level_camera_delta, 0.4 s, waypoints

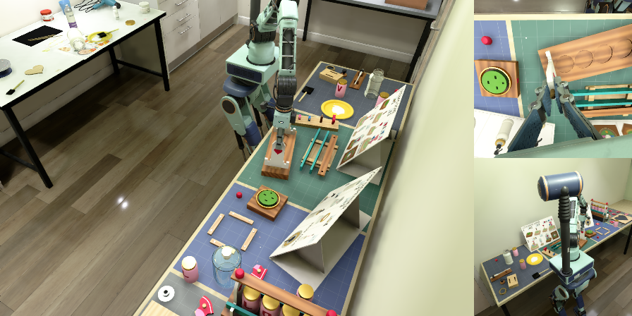R 182 963 1072, 0 100 0, 23 0 97, 8. Base. Camera 1141, 1 70 72, 100 -1 0

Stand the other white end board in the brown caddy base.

R500514501500500500492 B500500500
